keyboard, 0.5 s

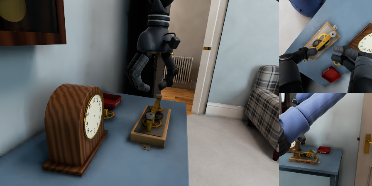R 48 146 488, -1 100 1, -89 0 -46, 41, tips 0 -35 161, 15 28 160, -15 28 160. Base. Camera 299, 2 32 95, 100 -7 0

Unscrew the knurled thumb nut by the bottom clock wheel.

> a2 f11 s33 e9 x3 thumb 0 1 0
